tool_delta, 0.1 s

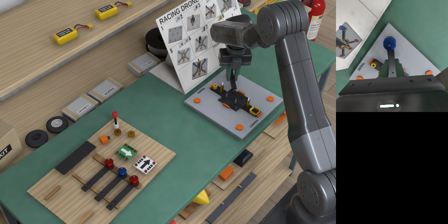R 248 1086 1210, 1 100 0, 100 -1 4, 17. Base. Camera 2004, 1 73 69, 100 -1 0

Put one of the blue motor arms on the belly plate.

R500501505500500500483 B500500500
